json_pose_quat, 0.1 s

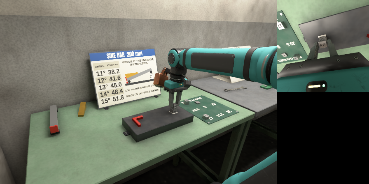R 361 -121 84, 0 0 -100, 28 96 0, 31. Camera -5 513 447, 64 -66 -39, -71 -70 2
{"arm": {"position": [0.361, -0.121, 0.084], "rotation": [0.000, 0.141, 0.990, -0.001], "gripper": 0.031}}

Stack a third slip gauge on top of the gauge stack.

{"arm": {"position": [0.361, -0.121, 0.083], "gripper": 0.044}}
